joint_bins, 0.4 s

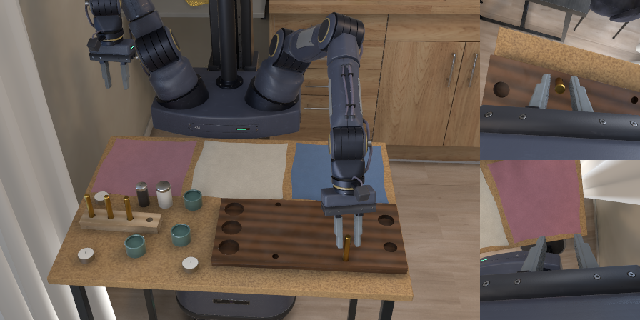R joints -15 -15 -7 121 -24 73 20, 291 -263 237, 9 -1 -100, -10 -100 0, 40. L joints 11 53 3 55 -27 51 10, 697 341 87, 34 6 -94, 17 -99 0, 28. Torso joints 571. Base. Camera 1626 215 1026, -79 -9 -61, -9 100 -3

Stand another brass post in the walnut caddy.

128 128 128 128 128 128 128 92 116 115 129 128 129 144 129 66 128 128 128 128
